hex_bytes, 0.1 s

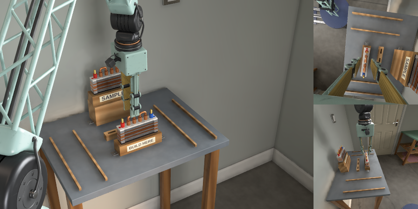R -100 811 1267, 0 100 1, -49 -1 87, 41. Base. Camera 1795, -1 53 85, 100 1 0

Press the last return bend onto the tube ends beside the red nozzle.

7FD7FF6E2800800800A87800800800
